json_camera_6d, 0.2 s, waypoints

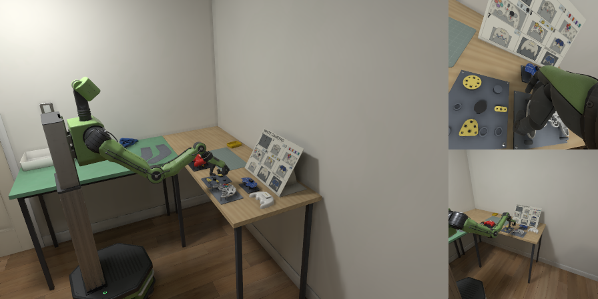R -28 160 1792, 4 92 38, 100 -5 1, 27, tips 16 17 107, 16 75 108, 7 44 74, -10 40 66. Base. Camera 892, -4 -92 -38
{"arm": {"position": [-0.028, 0.160, 1.792], "rotation": [-0.026, -0.378, 0.925, 0.999, -0.051, 0.007], "gripper": 0.027, "thumb": [0.016, 0.017, 0.107], "index": [0.016, 0.075, 0.108], "middle": [0.007, 0.044, 0.074], "ring": [-0.010, 0.040, 0.066]}, "base": [0.000, 0.000, 0.000]}

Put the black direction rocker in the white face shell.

{"arm": {"position": [-0.046, 0.151, 1.827], "rotation": [-0.130, -0.371, 0.919, 0.990, -0.091, 0.104], "gripper": 0.026, "thumb": [0.016, 0.020, 0.106], "index": [0.016, 0.074, 0.107], "middle": [0.007, 0.043, 0.072], "ring": [-0.010, 0.040, 0.064]}, "base": [0.000, 0.000, 0.000]}
